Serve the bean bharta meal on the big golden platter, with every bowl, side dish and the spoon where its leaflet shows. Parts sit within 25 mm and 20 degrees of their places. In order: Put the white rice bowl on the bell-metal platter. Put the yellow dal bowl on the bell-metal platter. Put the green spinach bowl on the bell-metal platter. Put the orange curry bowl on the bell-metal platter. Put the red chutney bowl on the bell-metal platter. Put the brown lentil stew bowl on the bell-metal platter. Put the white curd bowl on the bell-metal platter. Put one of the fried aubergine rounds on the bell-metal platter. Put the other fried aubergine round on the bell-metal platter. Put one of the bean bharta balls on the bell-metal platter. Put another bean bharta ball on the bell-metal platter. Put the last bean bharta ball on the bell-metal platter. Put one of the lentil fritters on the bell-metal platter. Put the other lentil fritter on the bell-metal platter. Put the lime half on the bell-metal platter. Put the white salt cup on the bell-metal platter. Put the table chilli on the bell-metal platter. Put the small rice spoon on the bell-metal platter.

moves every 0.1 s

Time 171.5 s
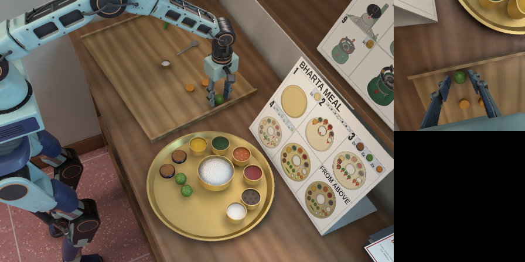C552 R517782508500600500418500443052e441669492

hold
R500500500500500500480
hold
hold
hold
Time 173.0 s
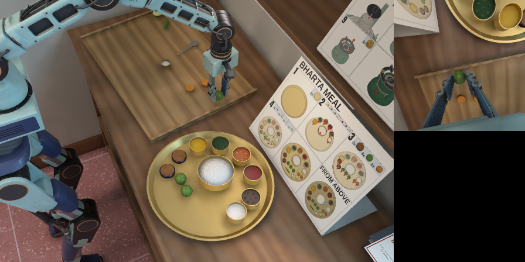C552 R515771501500600500418500443034e438659489

R489491450
R489493448
R489494448
R488495448500500500500
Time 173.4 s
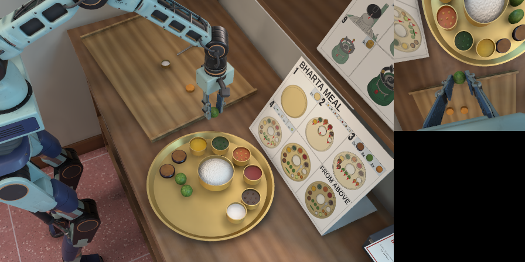C552 R510768478500600500418500443034e436651478

R488496448
R488495447
R489495447
R489496448
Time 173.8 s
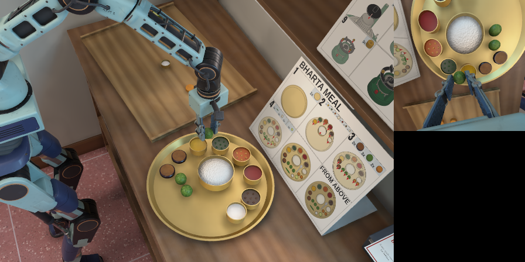C552 R506766458500600501418500443034e433647466

R489496447
R489495447499500500500
R489495448
R488497447
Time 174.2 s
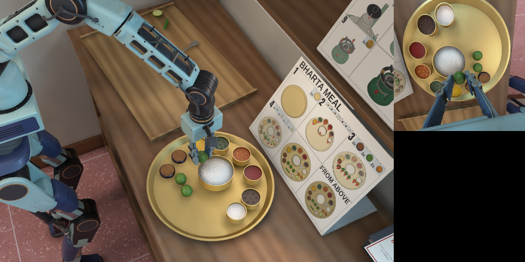C552 R501764435500600500418500443034e431645455

R489502447
R489509450
R491520459
R493530469e504518476
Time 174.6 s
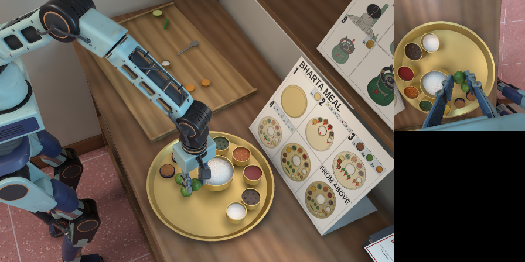C552 R496766413499600500418500443034e431649444

R497534484e506519483
R499531494e507517492
R500523500e506512498
R500514500e504507499
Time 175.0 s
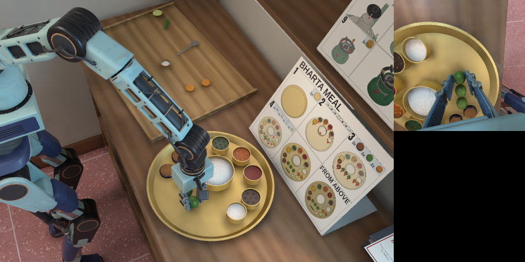C552 R495781407499600500418499443034e434657439

R500506500e502503500
hold
hold
hold
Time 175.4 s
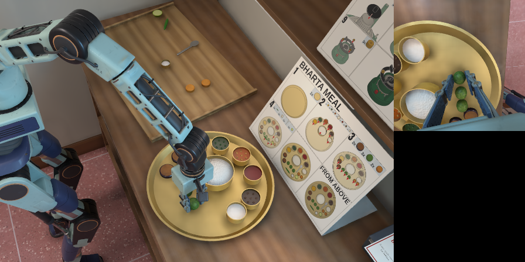C552 R495783407499600500418499443034e434658439

R500500500500500499509
hold
hold
hold
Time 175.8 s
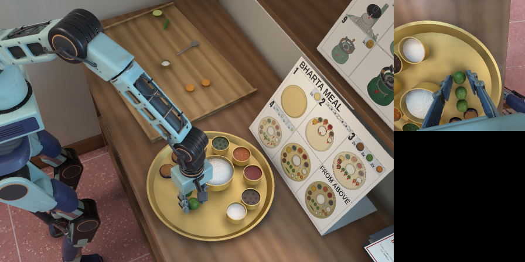C552 R495783407500600500418500443043e434657438

R500496500
R500489500
R500479503
R500471507
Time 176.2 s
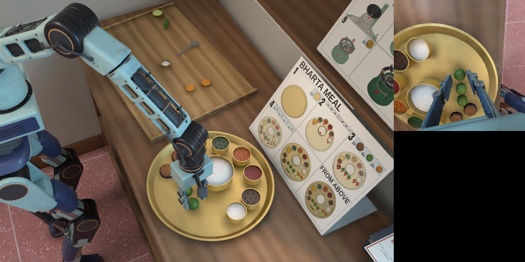C552 R495776408500600500418500443043e432654439

R500470518501498500500
R500475533501495500500
R499483545500492501500
R499491551499490501500
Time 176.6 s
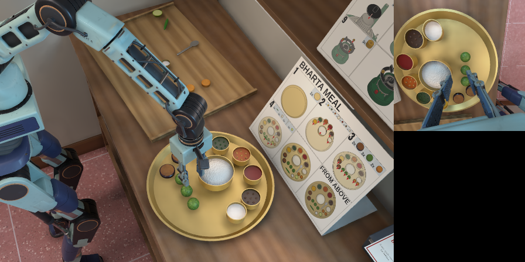C552 R494767423500600500423500436043e428645447

R499496552500488500500
R499498553500488500500
R499499552500488501500
R500500552500488500500
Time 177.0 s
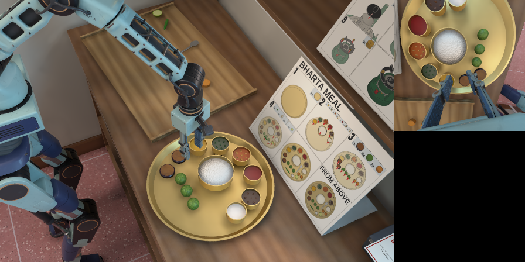C552 R494766446500600500436500423043e427640458

R499500552501488500500
R498499553501487500500
R499500553500487500500
R499500552500488500500
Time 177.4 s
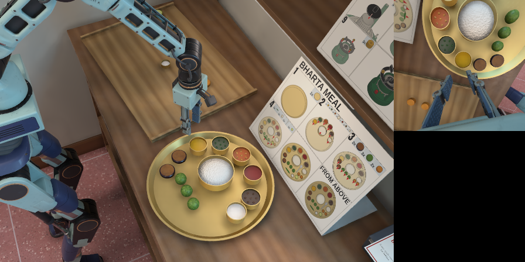C552 R493766469501600500452500412043e426638468

R499500552500488500500
R499499552500488500500
R499500553500488501500
R499500552501488500500
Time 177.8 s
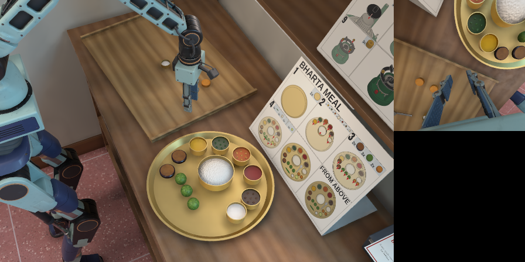C552 R493766492500600500469500405043e426639478

R500500551501488500500
R499500552500488500500
R499504551500489500500
R499508547501490500500
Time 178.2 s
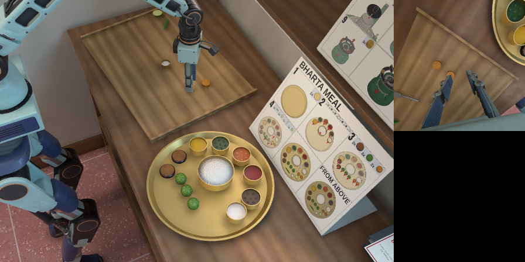C552 R493767514500600500485500401043e427642488

R500510536501493500500
R500513523500496500500
R500511510
R500505502
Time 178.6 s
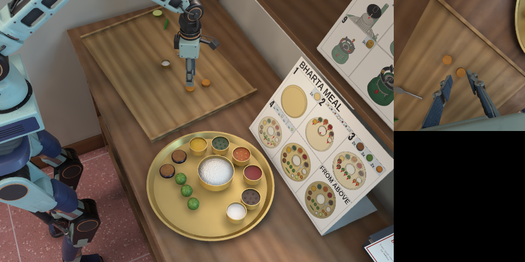C552 R493771522500600499491499400043e429647493

hold
R500500500
hold
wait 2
R499508499500500500505
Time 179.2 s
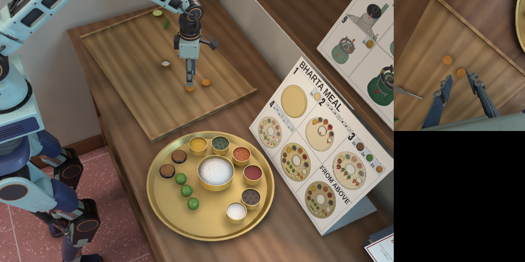C552 R493772522500600500491500400043e429647493

R499516499
R500522499
R501523500
R500517500
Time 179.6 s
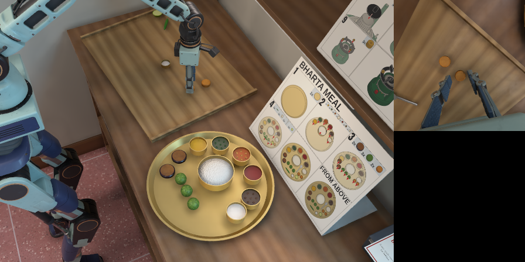C552 R492780522500600500491500400048e432652494

R500509500
R500505500
R500504500
hold
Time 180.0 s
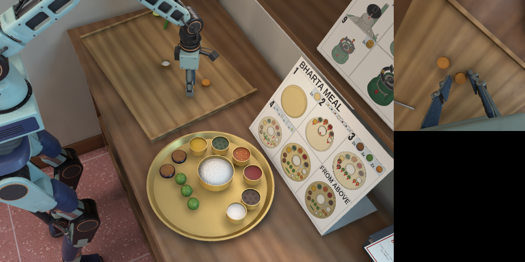C552 R492783522500600500491500400048e433653495

hold
R500501500501500500479
R500500500
hold
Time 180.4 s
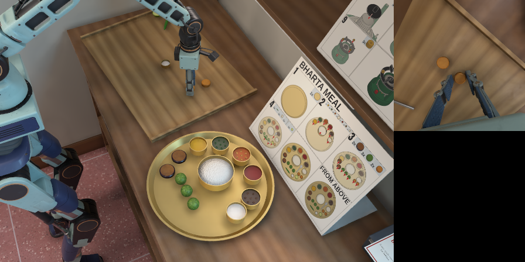C552 R492783522500600500491500400032e433653495

R500500501
hold
hold
R500500500500500500497
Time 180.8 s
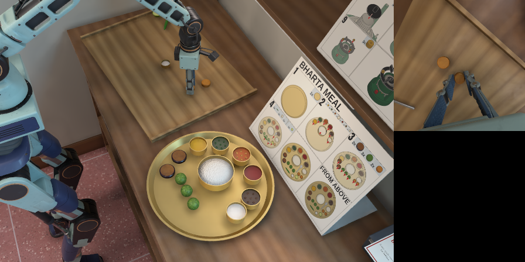C552 R492783522500600500491500400029e433653494

hold
hold
hold
hold
R500492500
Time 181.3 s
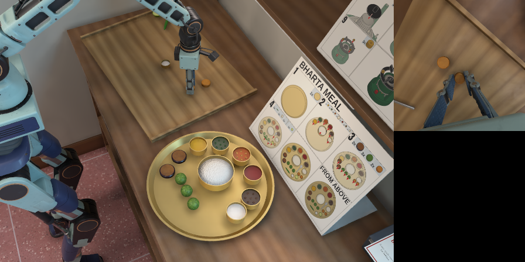C552 R492783522500600500491500400028e433653494

R500483499
R501475494
R502473486500499500500e493484486
R504477471500495500500e495485477
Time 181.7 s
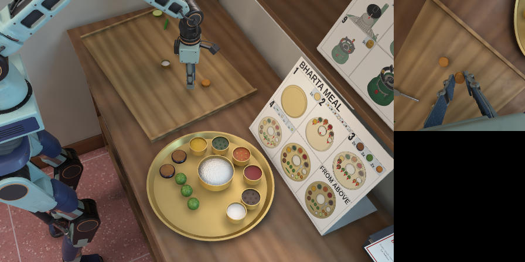C552 R493773519500600501491501400028e430647491

R506483457500491500500e498487471
R507490451500486500500
R508495450500483500500
R508497450500482500500
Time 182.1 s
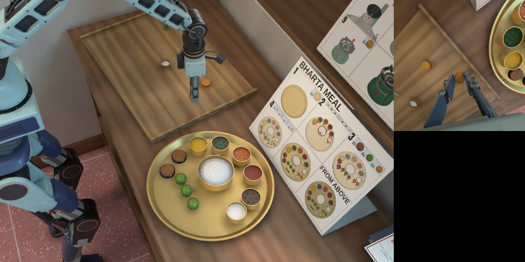C552 R496768497500600501514501401028e430643478

R508498451500482500500
R507498451499482500500
R507498450499482499500
R507498451500482499500
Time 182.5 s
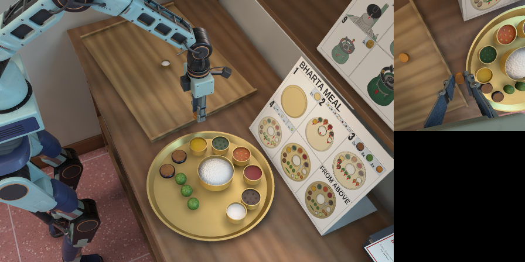C552 R499767478500600500537500407028e430643465

R507498451500482500500
R508498451500482500500
R508497451500482499500
R507497450499482499500
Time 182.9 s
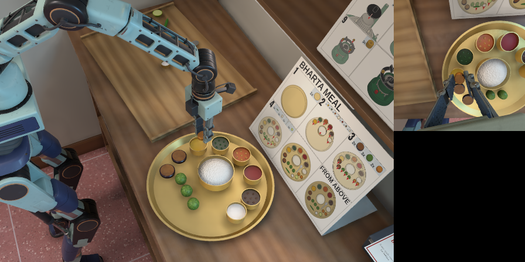C552 R503766453500600500564500423028e430645451

R507498450499482499500
R508498451500482499500
R508498451500482499500
R508498450500481500500
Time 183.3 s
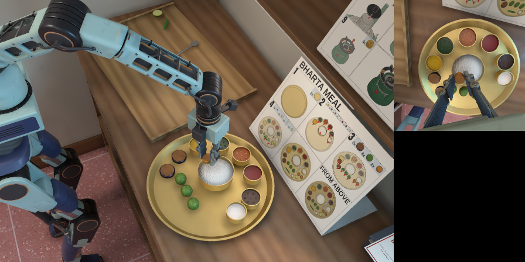C552 R506765432500600500582500443028e429650439

R508498450499481500500
R507498450499482499500
R507497451500482499500
R507500450500482499500
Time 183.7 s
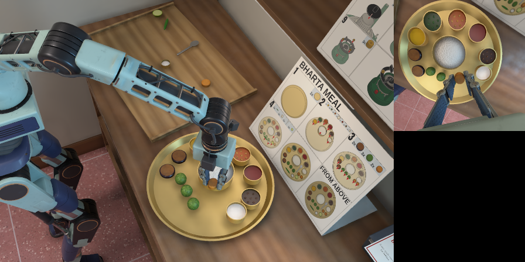C552 R509764410500600500595500468028e430658429

R507505451500482499500
R507513454499484499500
R506522458499487499500
R505532472499492499500
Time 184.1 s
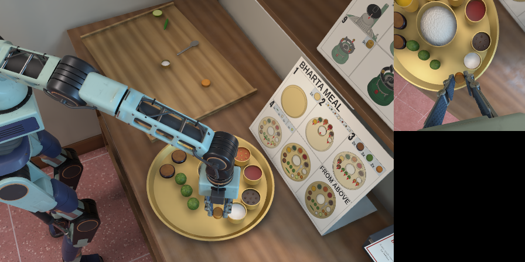C552 R512769393500600501599500488028e432674421

R503537484
R502531494
R501521499
R501512500
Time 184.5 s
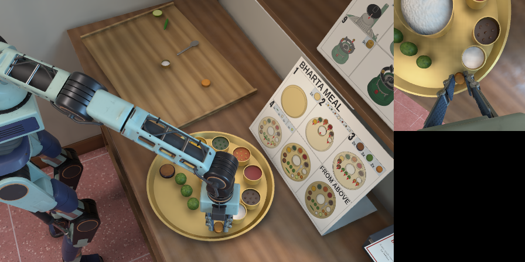C552 R512783389500600500600500491028e434685419

R501506500500500500500
R500502500
hold
hold
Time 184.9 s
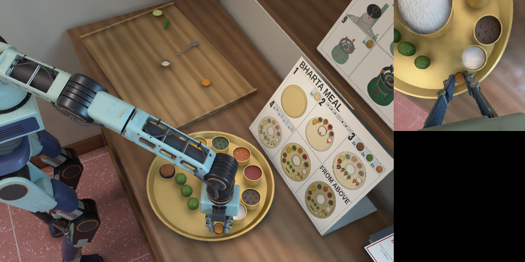C552 R512784389500600500600500491028e434686419

R500501500
R500501500500500500511
hold
hold
hold
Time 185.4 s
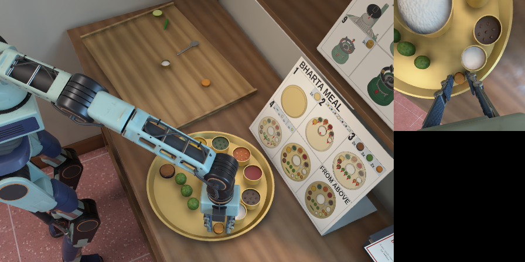C552 R512784389500600500600500491039e434686420

R500499500
R500493500
R500483501500499500500
R499471504
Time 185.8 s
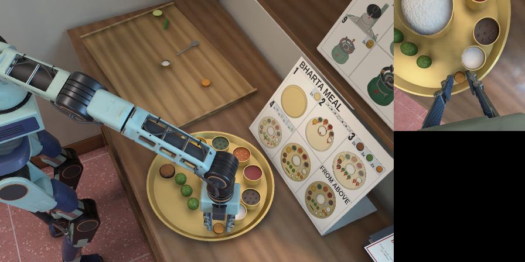C552 R512782389500600500600500491039e434684420

R500463510
R499465524e493467504
R499473537
R498483547
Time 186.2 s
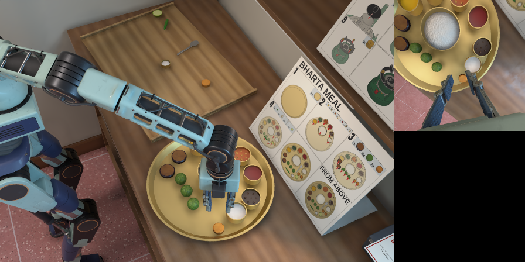C552 R512768396501600500600499491039e431669422

R498492551500500501500
R498499553
R498501554
R497501554
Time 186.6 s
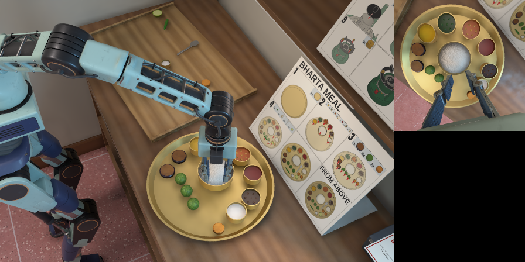C552 R511765421500600499600500491039e431659430

R498501553
R498502553
R498502553
R497501553
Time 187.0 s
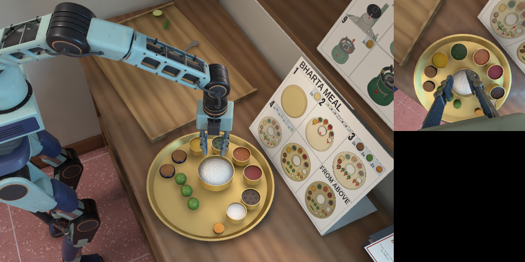C552 R510766444500600500600499491039e432653440

R498501553
R498501553
R498502552501500501500
R497502553
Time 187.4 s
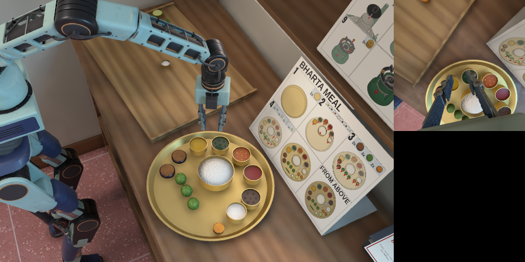C552 R509766467500600500600500491039e434651451

R498502553
R498501553e506503524
R498501552e506504524
R497502553e505505526
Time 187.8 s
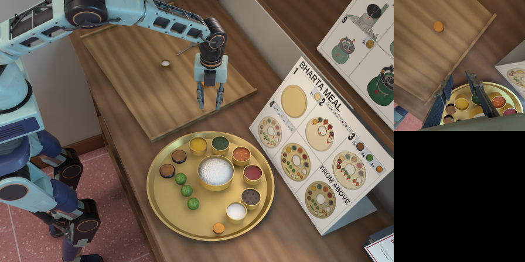C552 R508767490500600500600500491039e437652462

R498501554500500500500
R498501553
R498502552
R498505550
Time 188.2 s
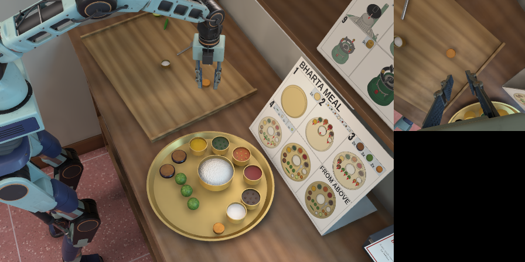C552 R507768513500600500600500491039e439656476

R498506546
R498509532
R500509518
R501505507
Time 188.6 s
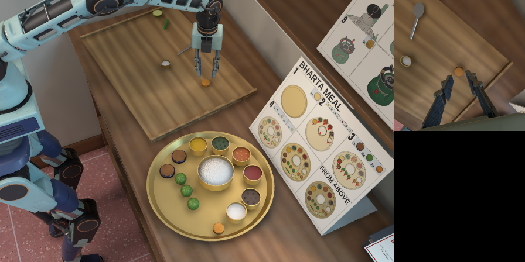C552 R506771528500600500600500491039e440661485

R500501502
R500500500
hold
hold
hold
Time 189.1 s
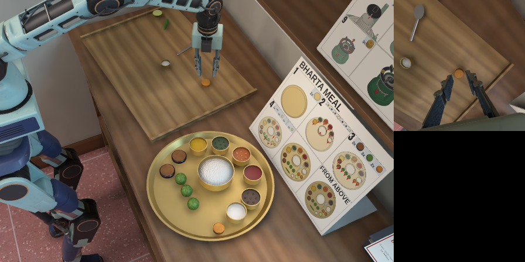C552 R506771529500600500600500491039e440662485

R499508499500500500509
R498516499
R498522499
R499523500
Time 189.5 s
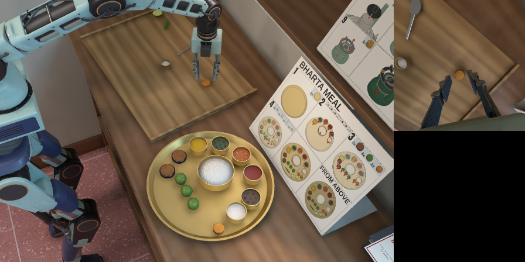C552 R506777528500600500600500491048e441664486

R500517500
R500510500
R500504500
R500504500
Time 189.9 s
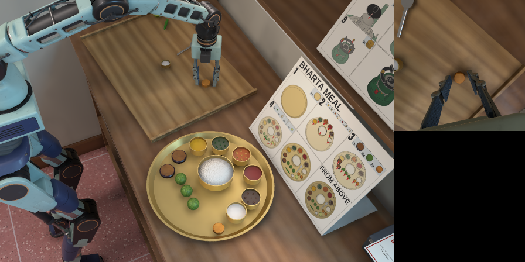C552 R506783528500600500600500491048e442667486

R500503501
hold
hold
R500500500500500501479
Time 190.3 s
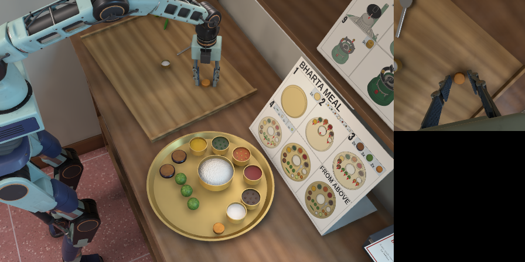C552 R506783528500600500600500491048e443667486

hold
R500499500
hold
hold
